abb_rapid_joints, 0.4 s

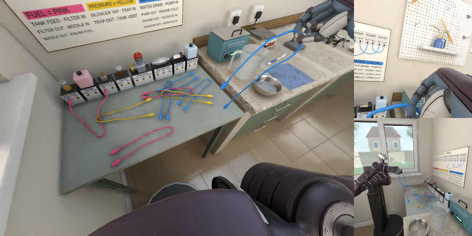R joints 116 114 -70 130 -90 61 -126, 347 -381 391, 60 36 -71, 78 -46 42, 0, tips 15 33 90, 16 45 92, 5 38 53, -8 36 47, -19 35 43. Torso joints 640. Base. Head -18 56. Camera 118 -25 529, 53 -17 -83, -31 -95 0
MoveAbsJ [115.6,114.2,-69.6,129.6,-90.0,61.3,-125.7], vmax, fine, tool0;
g_MoveTo 0.0;
Set_thumb [15.0,32.8,90.5];
Set_index [15.7,45.3,92.2];
Set_middle [5.1,37.5,52.7];
Set_ring [-8.1,35.9,46.8];
Set_little [-18.6,34.8,42.9];
Set_torso [640.0];
Set_base [0.0,0.0,0.0];
Set_head [-17.8,56.2];

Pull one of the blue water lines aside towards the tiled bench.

MoveAbsJ [115.6,114.1,-69.6,129.6,-90.0,61.3,-125.6], vmax, fine, tool0;
Set_thumb [16.0,43.8,84.5];
Set_index [17.7,34.3,85.2];
Set_middle [5.1,38.5,51.7];
Set_ring [-9.1,36.9,45.8];
Set_little [-18.1,35.6,42.3];
Set_base [1.9,-0.1,-11.7];
